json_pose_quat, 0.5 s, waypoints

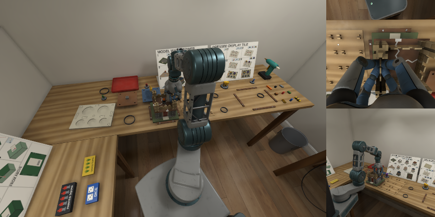R 496 -193 114, 0 0 -100, 89 46 0, 7, tips 0 -14 156, 12 0 157, 0 12 157, -13 0 156. Base. Camera 9 127 706, 57 -30 -76, -46 -89 0
{"arm": {"position": [0.496, -0.193, 0.114], "rotation": [0.001, -0.521, -0.854, -0.001], "gripper": 0.007, "thumb": [0.000, -0.014, 0.156], "index": [0.012, 0.000, 0.157], "middle": [0.000, 0.012, 0.157], "ring": [-0.013, 0.000, 0.156]}, "base": [0.000, 0.000, 0.000]}

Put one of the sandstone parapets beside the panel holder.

{"arm": {"position": [0.496, -0.193, 0.178], "rotation": [-0.001, -0.517, -0.856, -0.001], "gripper": 0.000, "thumb": [0.000, -0.006, 0.153], "index": [0.000, 0.000, 0.150], "middle": [0.000, 0.001, 0.150], "ring": [-0.001, 0.000, 0.150]}}
